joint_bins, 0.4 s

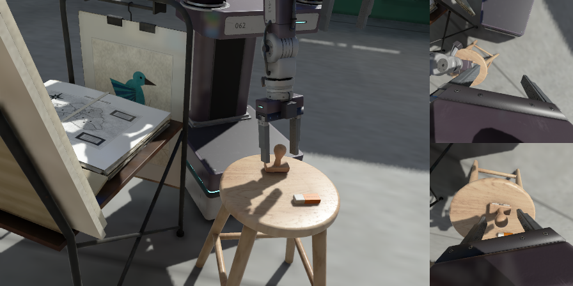R joints -4 59 105 2 0 -2, 495 -155 501, 27 2 -96, -7 100 0, 80. L joints -24 20 96 0 65 24, 400 37 789, 1 0 -100, 0 100 0, 110. Torso joints 402. Camera 1147 -694 1035, -75 40 -53, 43 90 8

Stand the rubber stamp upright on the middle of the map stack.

128 131 125 128 129 127 93 128 128 128 128 128 128 255 128
